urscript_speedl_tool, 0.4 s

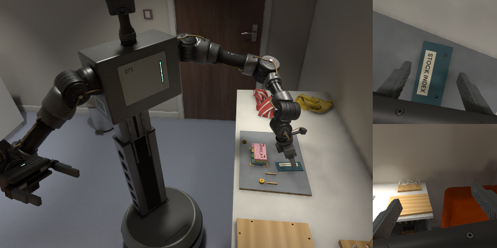R -349 474 413, 93 7 -36, -33 -27 -91, 110. L 426 869 849, 37 93 -2, -4 0 -100, 73. Base. Camera 1778, -4 60 80, 100 7 0

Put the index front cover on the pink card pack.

speedl(in_tool([0.000, 0.000, 0.000, 0.00, 0.00, 0.00]), a=5) # right
rq_move(0) # right
speedl(in_tool([-0.009, -0.002, 0.017, 0.00, 0.00, 0.00]), a=5) # left
rq_move(86) # left
set_base([0.000, 0.000, 0.000])
